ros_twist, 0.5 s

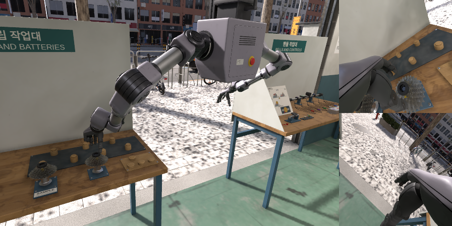R 372 -509 202, 0 0 -100, 100 0 0, 96, tips 15 -12 123, 26 105 124, 5 106 125, -16 106 122, -40 102 103. L 332 552 154, 3 4 -100, -100 -2 -4, 75, tips 15 -2 124, 25 -92 125, 5 -92 125, -11 -40 66, -27 -38 59. Base. Camera -620 846 666, 74 -59 -33, -62 -79 3

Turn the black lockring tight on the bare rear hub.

right_twist: {linear: {x: 0.000, y: 0.000, z: 0.000}, angular: {x: 0.00, y: 0.00, z: 0.00}}
right_gripper: {position: 0.096}
right_thumb: {thumb_x: 0.000, thumb_y: 0.000, thumb_z: 0.000}
right_index: {index_x: 0.000, index_y: 0.000, index_z: 0.000}
right_middle: {middle_x: 0.000, middle_y: 0.000, middle_z: 0.000}
right_ring: {ring_x: 0.000, ring_y: 0.000, ring_z: 0.000}
right_little: {little_x: 0.000, little_y: 0.000, little_z: 0.000}
left_twist: {linear: {x: -0.036, y: -0.028, z: 0.029}, angular: {x: 0.10, y: -0.15, z: 0.37}}
left_gripper: {position: 0.075}
left_thumb: {thumb_x: 0.000, thumb_y: 0.000, thumb_z: 0.000}
left_index: {index_x: 0.000, index_y: 0.000, index_z: 0.000}
left_middle: {middle_x: 0.000, middle_y: 0.000, middle_z: 0.000}
left_ring: {ring_x: 0.000, ring_y: 0.000, ring_z: 0.000}
left_little: {little_x: 0.000, little_y: 0.000, little_z: 0.000}
cmd_vel: {linear: {x: 0.000, y: 0.000}, angular: {z: 0.000}}
